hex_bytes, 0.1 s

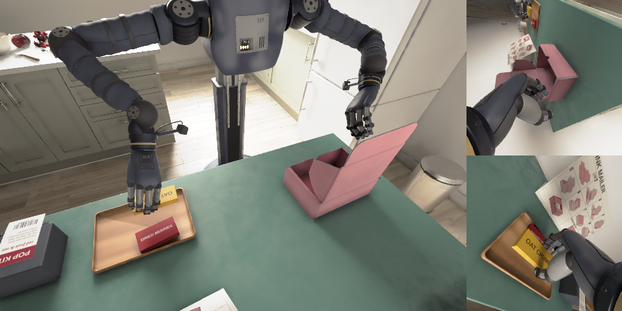R -226 492 339, -30 94 -17, 42 -4 -91, 45, tips 15 17 124, 21 78 125, 4 78 125, -13 72 122, -27 74 109. L 411 432 546, 32 71 -63, 89 0 45, 33, tips 15 -23 125, 21 -71 125, 4 -71 125, -12 -72 121, -28 -73 109. Base. Camera 1419, 0 70 72, 100 0 0

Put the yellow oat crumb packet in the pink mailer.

88284876C7B080B721ADE800800800800800800800800800800800800800800800800800800800800800A71800800800800800800800800800800800800800800800800800800
